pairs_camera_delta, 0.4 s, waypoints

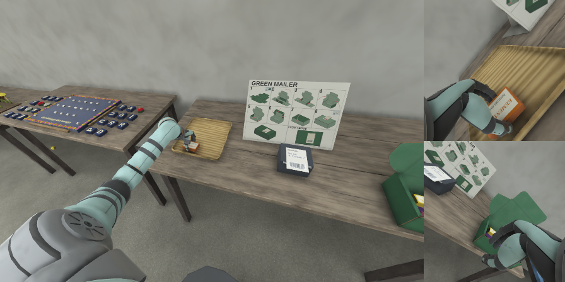R 513 216 304, 15 63 76, 55 -69 47, 22, tips 13 22 104, 18 57 105, 4 57 105. L -108 18 793, 8 73 68, -38 65 -65, 45, tips 13 -6 105, 18 -64 105, 4 -64 105. Base. Head 31 36. Camera 1357, -7 -73 -68

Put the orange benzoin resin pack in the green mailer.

R: position x=+0 y=+0 z=+0 rotation rx=-0.1 ry=-0.2 rz=-0.3 thumb thumb_x=+0 thumb_y=+0 thumb_z=+0 index index_x=+0 index_y=-1 index_z=+0 middle middle_x=+0 middle_y=+0 middle_z=+0 | L: position x=+4 y=-31 z=-37 grip=-15 thumb thumb_x=+1 thumb_y=-10 thumb_z=-1 index index_x=+0 index_y=+7 index_z=-1 middle middle_x=+0 middle_y=+3 middle_z=-1 | base forward=+0 left=+0 turn_left=+0.0
